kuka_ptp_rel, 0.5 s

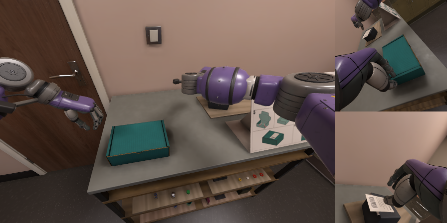R joints 112 41 -98 83 12 -93 102, 685 -357 1019, 39 -51 -77, 46 -61 64, 26, tips 15 26 124, 21 67 125, 4 67 125, -12 68 121. L joints 100 48 -64 87 106 -79 -50, 530 167 991, 0 1 -100, -9 100 1, 8, tips 15 -35 125, 21 -59 126, 4 -59 125, -13 -59 122. Torso joints 421. Base. Head -14 40. Camera 172 -21 1312, 74 -19 -64, -25 -97 0

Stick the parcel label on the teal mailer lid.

R: PTP_REL {A1 -10.80, A2 -9.02, A3 -9.66, A4 -14.10, A5 -18.19, A6 -3.11, A7 15.82}
R: GRIP(24.5)
R: SET_thumb({thumb_x -0.3, thumb_y 2.0, thumb_z -0.7})
R: SET_index({index_x -0.2, index_y -1.6, index_z 0.7})
R: SET_middle({middle_x 0.0, middle_y -1.0, middle_z 0.0})
R: SET_ring({ring_x 0.0, ring_y -1.6, ring_z 0.0})
L: PTP_REL {A1 0.19, A2 0.03, A3 0.07, A4 0.09, A5 0.03, A6 -0.11, A7 0.12}
SET_torso({t1 -1.1})
